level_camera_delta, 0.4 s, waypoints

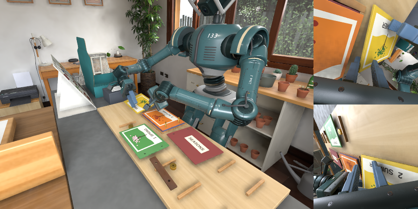R -124 368 796, 42 64 -65, -36 77 53, 29. L -27 375 807, -28 63 72, -48 -74 46, 27. Base. Camera 423, -1 43 90, 100 1 0

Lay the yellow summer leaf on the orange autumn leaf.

R500503500501501501501 L500499500500500500473
